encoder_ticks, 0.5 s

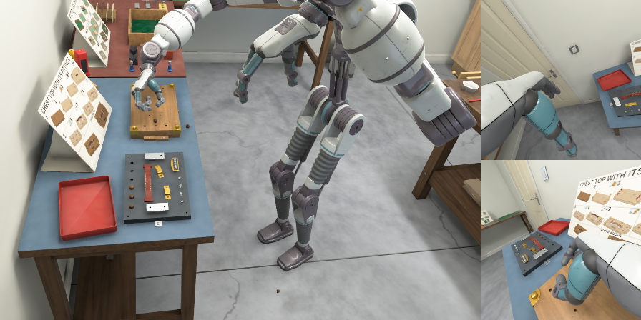R joints 57 65 -71 90 131 -33 -15, 641 -293 906, -20 69 -70, 96 27 -1, 13, tips 24 35 134, 26 82 136, 9 54 93. L joints 90 65 -42 103 73 -98 29, 646 427 1415, 0 0 -100, -100 0 0, 119, tips 21 14 152, 30 -130 154, 6 -130 154. Torso joints 555. Base. Camera 1181 1109 1906, -45 -63 -64, -86 51 10
2691,2789,1239,3069,3537,1673,1873,13,24,35,134,26,82,136,9,54,93,3074,2783,1576,3223,2882,929,2382,119,21,14,152,30,-130,154,6,-130,154,555,0,0,2048

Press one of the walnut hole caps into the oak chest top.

2856,2814,1058,3167,3164,1748,2175,13,24,35,134,26,82,136,9,54,92,3073,2783,1575,3223,2881,930,2382,119,21,14,152,30,-130,154,6,-130,154,555,0,0,2048
